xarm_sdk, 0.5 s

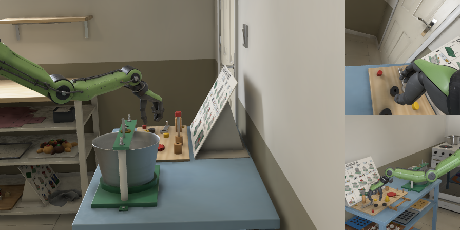R 716 -9 66, 0 -1 -100, 94 34 0, 42, tips 15 19 125, 24 76 126, 6 75 125, -10 40 67. Base. Camera 34 -1869 571, 37 90 -24, 92 -39 -3
arm.set_servo_cartesian([716.0, -9.4, 66.3, -179.8, 0.4, 109.9])
arm.set_gripper_position(370)
arm.move_thumb(15.3, 18.7, 124.8)
arm.move_index(23.5, 75.7, 125.7)
arm.move_middle(6.4, 75.3, 125.2)
arm.move_ring(-10.1, 40.2, 66.6)
base.move(0.0, 0.0, 0.0)

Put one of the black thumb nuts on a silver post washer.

arm.set_servo_cartesian([716.2, -9.6, 54.6, -179.9, 0.3, 109.6])
arm.set_gripper_position(364)
arm.move_index(23.5, 75.7, 125.8)
arm.move_middle(6.4, 75.0, 125.7)
arm.move_ring(-9.9, 40.2, 67.0)
